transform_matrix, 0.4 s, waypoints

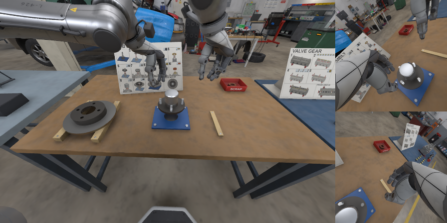R 539 -129 233, -3 17 -99, 40 -90 -16, 27, tips 15 29 134, 25 73 135, 7 72 135, -11 44 72. L 546 56 208, -10 -7 -99, -89 45 5, 36, tips 14 -25 134, 26 -77 136, 7 -77 135, -11 -43 71. Base. Camera 138 3 413, 74 2 -67, 3 -100 0
right matrix: 0.914 0.404 -0.033 0.539 0.404 -0.900 0.166 -0.129 0.037 -0.165 -0.986 0.233; gripper: 0.027; thumb: 0.015 0.029 0.134; index: 0.025 0.073 0.135; middle: 0.007 0.072 0.135; ring: -0.011 0.044 0.072
left matrix: -0.447 -0.890 -0.096 0.546 -0.889 0.453 -0.068 0.056 0.104 0.054 -0.993 0.208; gripper: 0.036; thumb: 0.014 -0.025 0.134; index: 0.026 -0.077 0.136; middle: 0.007 -0.077 0.135; ring: -0.011 -0.043 0.071
base: 0.000 0.000 0.000

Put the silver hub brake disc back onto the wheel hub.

right matrix: 0.956 0.289 -0.041 0.535 0.285 -0.891 0.354 -0.036 0.066 -0.350 -0.934 0.232; gripper: 0.028; index: 0.025 0.073 0.136
left matrix: -0.034 -0.973 -0.227 0.541 -0.971 0.086 -0.225 0.158 0.238 0.213 -0.948 0.208; gripper: 0.024; thumb: 0.015 -0.029 0.134; index: 0.025 -0.072 0.135; middle: 0.007 -0.072 0.135
